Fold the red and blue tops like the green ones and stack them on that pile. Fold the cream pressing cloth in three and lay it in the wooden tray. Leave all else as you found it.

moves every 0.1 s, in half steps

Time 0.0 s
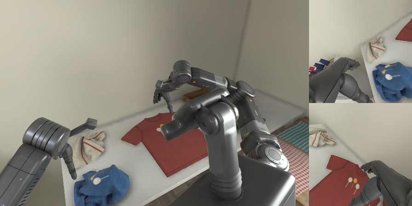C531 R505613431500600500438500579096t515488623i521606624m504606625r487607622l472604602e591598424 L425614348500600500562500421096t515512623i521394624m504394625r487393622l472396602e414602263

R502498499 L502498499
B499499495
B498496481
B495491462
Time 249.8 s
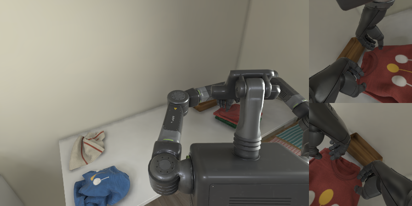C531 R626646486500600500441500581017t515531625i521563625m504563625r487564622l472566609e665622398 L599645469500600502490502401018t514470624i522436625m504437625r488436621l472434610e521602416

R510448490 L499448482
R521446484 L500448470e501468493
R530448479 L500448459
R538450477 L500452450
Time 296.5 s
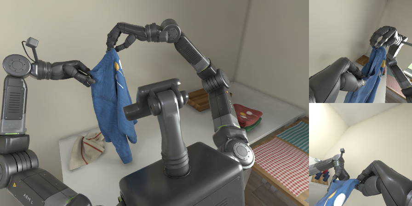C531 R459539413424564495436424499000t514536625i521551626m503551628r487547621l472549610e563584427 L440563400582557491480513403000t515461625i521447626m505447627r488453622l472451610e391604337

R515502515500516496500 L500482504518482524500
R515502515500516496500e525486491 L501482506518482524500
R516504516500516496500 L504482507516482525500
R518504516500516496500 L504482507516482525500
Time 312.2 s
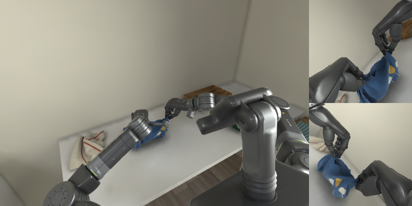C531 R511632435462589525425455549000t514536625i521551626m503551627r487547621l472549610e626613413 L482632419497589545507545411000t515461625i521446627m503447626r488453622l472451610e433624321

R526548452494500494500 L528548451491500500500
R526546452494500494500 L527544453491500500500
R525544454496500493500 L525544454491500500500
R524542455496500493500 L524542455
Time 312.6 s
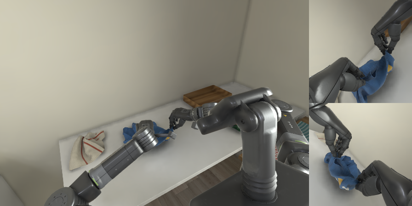C531 R516641426466591522423460550000t514536625i521551626m503551627r487547621l472549610e630617412 L487641410497592540507540409000t515461625i521446627m503447626r488453622l472451610e432628318

R523540458497500495500e515510494 L522542456496500500500
R523538458497500495500 L523538458496500500500
R523534458497498495500 L522534461493500499500
R522532461 L522532461
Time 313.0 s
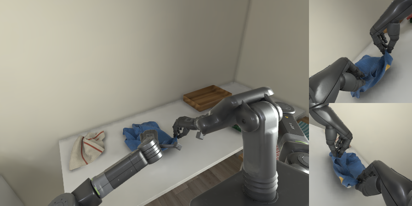C531 R521650417469593520422463550000t514536625i521551626m503551627r487547621l472549610e632619411 L492650401497593536507537407000t515461625i521446627m503447626r488453622l472451610e432632316

R521530463498500496500 L520528462496500500500
R519526464498500496500 L519526464496500500500e497508495
R519522464498500496500 L519524464
R519520464 L518520465
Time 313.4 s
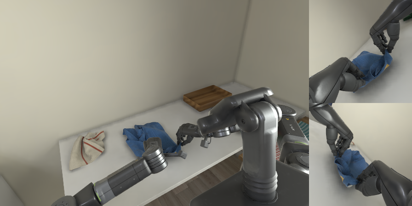C531 R525656410471594519421465551000t514536625i521551626m503551627r487547621l472549610e635622410 L496656394497594535507535406000t515461625i521446627m503447626r488453622l472451610e432634315

R519518464 L519518464
R519516467 L519516467
R519514467 L519516467
R519514467e509506495 L519514467
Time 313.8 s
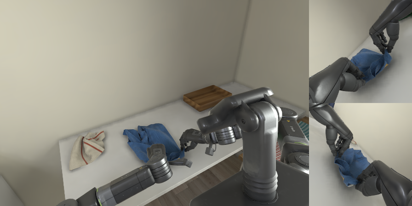C531 R528659404471594519421466551000t514536625i521551626m503551627r487547621l472549610e637625409 L499659388497594535507535407000t515461625i521446627m503447626r488453622l472451610e432637314

R517514468e507504496 L515512469
R512508480 L511508478
hold
R501498497
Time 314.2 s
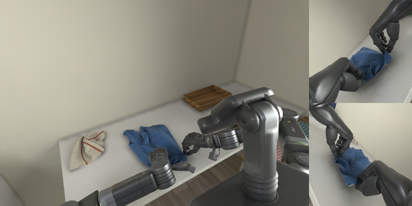C531 R530661401471594519421465551000t514536625i521551626m503551627r487547621l472549610e638626409 L501661385497594534507535406000t515461625i521446627m503447626r488453622l472451610e433639314

hold
hold
Rt506540479 Lt505461480i498524489
Rt504529487i499488494m502494495r500506501l499505500 Lt504473487i499513495m502505496r499494501l499495500
Rt502505496i500506499m501512500r499514501l498515501 Lt501498496i500497498m501490499r499483502l498485501
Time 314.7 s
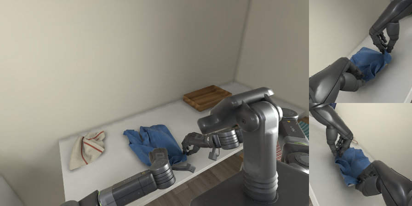C531 R530661401471594519421466551000t514536625i522551626m503551627r487548621l472550610e637626409 L501661385497594534507534406000t515460625i521446627m503447626r487452622l472450610e433639314

Rt501488499i499518500m501518498r500524502l499523501 Lt500516499i500484499m501486499r500481500l499479500
Rt500482500i499520499r500516500l501517500 Lt500520500i499483499m500483499r500482499
Rt500480501i499518499m500513498r501508499l501508499 Lt500520501i500484499r501490498l501492499
Rt500492501i500507500m500506500r501505499l502505499 Lt500508500i500494499m500494500r500494499l501494499
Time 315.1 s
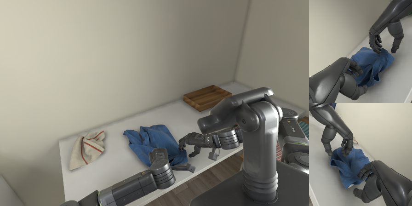C531 R530661401471594518421466551037t515520624i521573625m504571625r487568622l471571610e637625409 L501661385497594534507534406035t515478624i521428625m504429625r487430622l471430610e432639314

Rt500499500i500501500l501504499 Li500499500
hold
hold
Ri500499500
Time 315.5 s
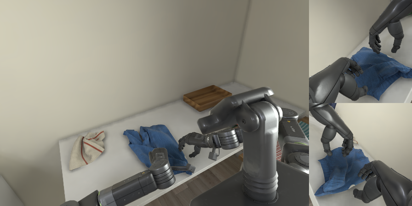C531 R530661401471594518421466551036t515521624i521572625m504572625r488572622l472574609e637625409 L501661385497594534507534406036t515479624i521428626m504428625r487428621l472426609e432639314

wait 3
L501496497
R502484499 L499484498500502500500
R503470501 L499470498
R504458503 L496458497
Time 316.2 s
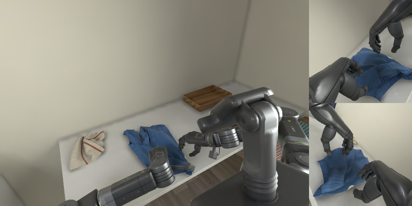C531 R530658401471594518421466551036t515521624i521572625m504572625r488572622l472574609e638624409 L501658385497594534507534406036t515479624i521428626m504428625r487428621l472426609e432637314

R504456503 L495454496
R506452506498504496500 L491452496496496500500e494462510
R507450510494510494500 L487448498492492498500e497456515
R509446516493514492500 L483444502489490497500e498454517
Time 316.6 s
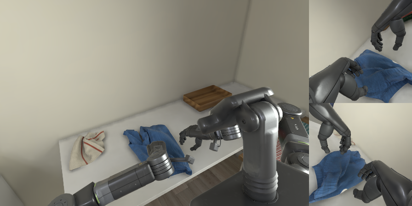C531 R531650402473595518422468553036t515521624i521572625m504572625r488572622l472574609e637619409 L499650384497595532509532406035t515479624i521428626m504428625r487428621l472426609e431630316

R508444523491514491500 L476442506487488498500e499456514
R510440531491516491500 L468440508487486498500
R511440537492516489500 L460440510487486498500
R510444544492516489500e491460500 L455444513486486496500
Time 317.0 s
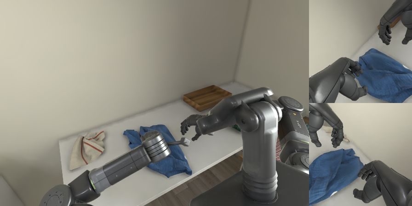C531 R534639408481597514426476563036t515521624i521572625m504572625r488572622l472574609e636611410 L494639386497597524518524404035t515479624i521428626m504428625r487428621l472426609e431622318

R510448552492516489500 L447448515485486497500
R512452555493516490500 L446452518487488498500
R513458554493514492500 L446460518488488499500
R512464551493512492500 L450466516490490499500
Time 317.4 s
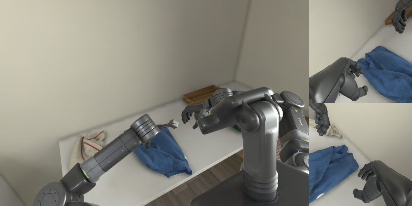C531 R536630418489599510432485572036t515521624i521572625m504572625r488572622l472574609e634605410 L483630389497599514526514405035t515479624i521428626m504428625r487428621l472426609e431616317

R510470547494510494500 L451470515493490499500
R510476544494510494500 L455474513493492499500
R510478540497508495500 L461478512495494498500
R507486526498506496500 L477486508497496499500
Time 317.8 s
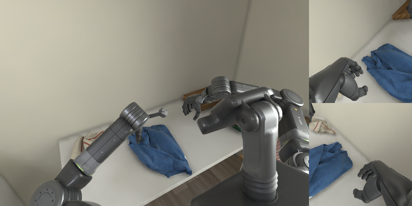C531 R538625427494600507436491576036t515521624i521572625m504572625r488572622l472574609e633603410 L474625392497600508531509405035t515479624i521428626m504428625r487428621l472426609e431613316

L490494503
hold
hold
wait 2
R499498498
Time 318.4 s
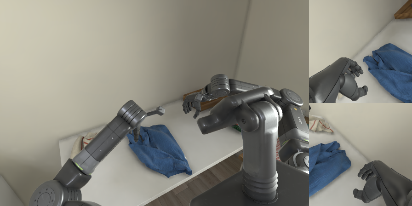C531 R538625429494600506437491577036t515521624i521572625m504572625r488572622l472574609e632603410 L473625392497600508532509406035t515479624i521428626m504428625r487428621l472426609e430613316

R498498501 L500500500
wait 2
R501498497
hold
B501500500
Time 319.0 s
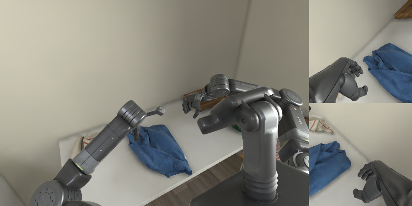C531 R538625429494600506437491577036t515521624i521572625m504572625r488572622l472574609e632603410 L473625393497600508532509406035t515479624i521428626m504428625r487428621l472426609e430613316

B509500500
B521501500
B532501500
B534501501
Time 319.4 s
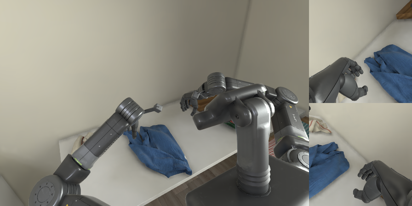C531 R535625435494600507437491577036t515521624i521572625m504572625r488572622l472574609e628603417 L469625399497600508532509406035t515479624i521428626m504428625r487428621l472426609e427614323

B527501501
L503494494500500500500
hold
hold
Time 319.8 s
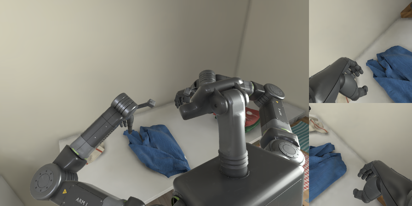C531 R530626443495600506437492577036t515521624i521572625m504572625r488573622l472574609e625603423 L465626406498600507533508406035t515479624i521428626m504428625r487428621l472426609e423613329

hold
hold
hold
L500498500
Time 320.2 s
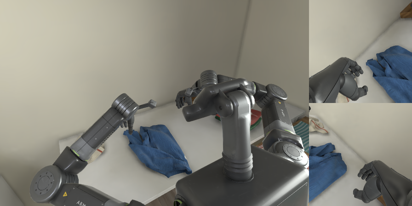C531 R531625442494600506437492577036t515521624i521572625m504572625r488573622l472574609e625603422 L465625405497600508533508406035t515479624i521428626m504428625r487428621l472426609e424614329

hold
hold
hold
hold
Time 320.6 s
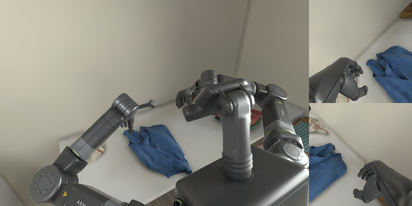C531 R531625441494600507437491577036t515521624i521572625m504572625r488573622l472574609e625603422 L466625405497600508533508406035t515479624i521428626m504428625r487428621l472426609e423613329

R494498494t500502500i500499500m500498500r500498500l500498500 L494498506500506500500t500498501i500503500m500503500r500502500l501502500
R490498490t501506499i500498500 L489498513500514500500t500496500m500501500
R485498485t500502500i500499500l500499500 L484500518500518500500t501485497i500509498m500504499
R483500486499502498500t500506499i500497500m500498500 L484502520500520500500t500498500i500502500m500501500l500501500
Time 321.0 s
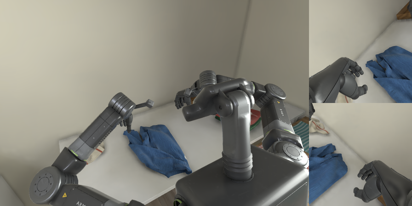C531 R529625440494600506437491577031t515525624i521570625m504571625r488571622l472573609e623603423 L464625407498600508526508404027t515474624i521432625m504430625r487430621l473428609e423614328

R480502484t500498500i500500501m500499500 L482502521500520500500i500499500
R477504483m500501500 L483502523500522500500i500496501
R473506480499500498500t500497501i500501500m500501500 L481504524500524500500
R470508478497502499500 L480508527500528500500
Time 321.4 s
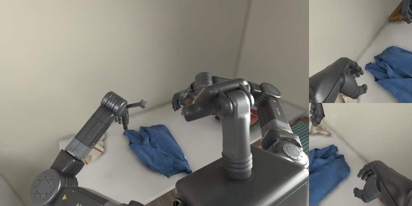C531 R525626437495600506437493578032t515524624i521570626m504571625r488571622l472573609e618602424 L460626412499600507511507401029t515475624i521431625m504431625r487430621l473428609e423616327

R466510475 L479510528500528500500t500501500
R462514473499502498500 L478514530500530500500
R456516469 L478516530498532501500
R452518469499502498500e445492507 L479518532498534501500
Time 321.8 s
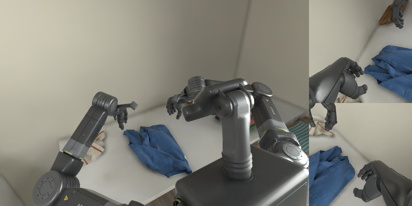C531 R519628433497600505438494578032t515523625i521570625m504571625r488571622l472573609e610602426 L457628417500600507494507400029t515475624i521431625m504431625r487430621l473428609e423619329

R448520467497502499500 L480520531500536500500
R446520463497502499500 L480522531500536500500
R442522461497502499500 L481522533500536500500
R437526459499502498500 L487524534498536501500
